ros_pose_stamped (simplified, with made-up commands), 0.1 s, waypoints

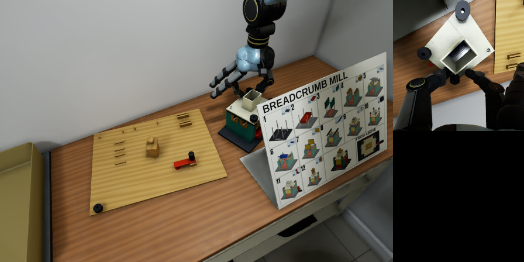R 716 -102 145, 2 4 -100, 45 89 5, 30, tips 0 -28 176, 30 125 157, 0 25 178, -30 124 157. Base. Camera 220 311 653, 62 -25 -74, -45 -89 -8
pose: {position: {x: 0.7157, y: -0.1022, z: 0.1454}, orientation: {x: 0.231, y: 0.973, z: 0.022, w: 0.007}}
gripper: {position: 0.0299}
thumb: {thumb_x: 0.0000, thumb_y: -0.0279, thumb_z: 0.1762}
index: {index_x: 0.0303, index_y: 0.1250, index_z: 0.1567}
middle: {middle_x: 0.0000, middle_y: 0.0253, middle_z: 0.1783}
ring: {ring_x: -0.0303, ring_y: 0.1243, ring_z: 0.1569}
base: {forward: 0.0000, left: 0.0000, turn_left: 0.000}

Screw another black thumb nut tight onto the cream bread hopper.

pose: {position: {x: 0.7164, y: -0.1126, z: 0.1450}, orientation: {x: 0.233, y: 0.972, z: 0.024, w: 0.011}}
gripper: {position: 0.0294}
thumb: {thumb_x: 0.0000, thumb_y: -0.0281, thumb_z: 0.1760}
index: {index_x: 0.0303, index_y: 0.1253, index_z: 0.1569}
middle: {middle_x: 0.0000, middle_y: 0.0251, middle_z: 0.1775}
ring: {ring_x: -0.0303, ring_y: 0.1239, ring_z: 0.1576}
